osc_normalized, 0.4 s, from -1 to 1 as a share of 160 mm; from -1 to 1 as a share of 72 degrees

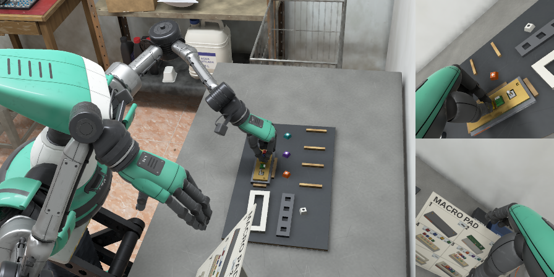R 466 -280 388, 0 0 -100, 100 0 0, 96, tips 15 -12 123, 21 106 124, 4 106 125, -13 107 122, -28 104 102. L 525 229 46, 2 0 -100, -100 -3 -2, 0, tips 14 -43 125, 17 -53 126, 7 -44 66, -10 -41 59, -22 -41 54. Base. Camera 743 -860 1077, -25 72 -65, 97 24 -10

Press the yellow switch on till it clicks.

[0.000, 0.000, 0.000, 0.000, 0.000, 0.000, -1.00, 0.000, 0.000, 0.000, 0.000, 0.000, 0.000, 0.000, 0.000, 0.000, 0.000, 0.000, 0.000, 0.000, 0.000, 0.000, -0.001, 0.035, 0.117, 0.000, 0.000, 0.000, 1.00, 0.000, 0.000, 0.000, 0.000, 0.000, 0.000, 0.000, 0.000, 0.000, 0.000, 0.000, 0.000, 0.000, 0.000, 0.000, 0.000, 0.000, 0.000]
